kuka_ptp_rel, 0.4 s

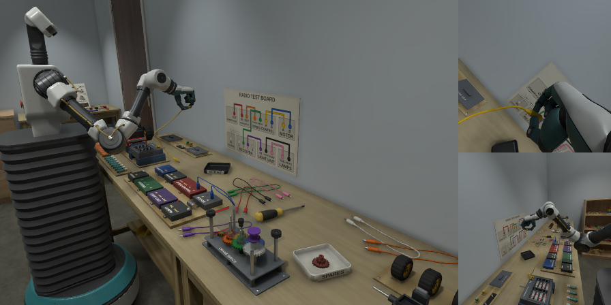R joints 32 36 118 39 -85 2, 553 -334 291, 35 -3 -94, 91 26 33, 0, tips 17 36 106, 18 56 109, 6 46 62, -10 43 55, -22 42 50. Torso joints 341. Base. Camera -77 -1631 533, 52 80 -31, 83 -55 -3

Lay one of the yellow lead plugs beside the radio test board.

PTP_REL {A1 -7.84, A2 5.11, A3 -8.49, A4 -1.96, A5 7.18, A6 2.83}
GRIP(0.2)
SET_thumb({thumb_x -0.4, thumb_y -1.1, thumb_z 0.3})
SET_index({index_x -1.2, index_y 1.2, index_z 1.1})
SET_middle({middle_x 0.0, middle_y 0.0, middle_z 1.8})
SET_ring({ring_x 0.4, ring_y -0.1, ring_z 1.3})
SET_little({little_x 0.6, little_y -0.2, little_z 1.3})
